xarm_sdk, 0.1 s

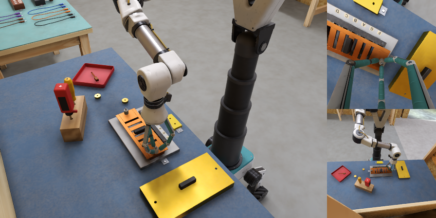R 517 64 54, 0 1 -100, 17 99 1, 20, tips 0 -16 199, 15 8 199, -14 8 199. Base. Camera 885 592 808, -45 -59 -67, -79 61 0
arm.set_servo_cartesian([516.9, 64.0, 54.5, 179.7, 0.0, 170.3])
arm.set_gripper_position(95)
arm.move_thumb(0.0, -15.6, 198.8)
arm.move_index(14.6, 7.9, 198.7)
arm.move_middle(-14.0, 8.4, 199.5)
base.move(0.0, 0.0, 0.0)

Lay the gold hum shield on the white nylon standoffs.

arm.set_servo_cartesian([516.8, 66.4, 82.3, 179.7, 0.0, 170.3])
arm.set_gripper_position(158)
arm.move_thumb(0.0, -22.4, 199.3)
arm.move_index(19.3, 10.9, 198.7)
arm.move_middle(-19.7, 12.0, 199.5)
base.move(0.1, -0.2, 0.0)
